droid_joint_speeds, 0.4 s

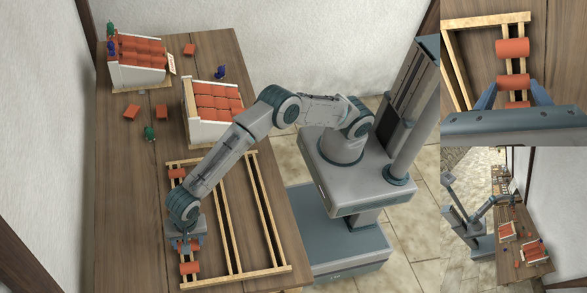R joints -14 51 18 65 -15 67 125, 655 257 44, 0 0 -100, 100 -5 0, 62. Torso joints 409. Base. Camera 690 795 1169, -14 -60 -79, -97 23 1

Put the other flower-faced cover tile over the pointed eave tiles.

[0.06, -0.14, 0.01, 0.10, 0.03, 0.03, -0.04, 0.54, 0.000, 0.000, 0.000, 0.000]
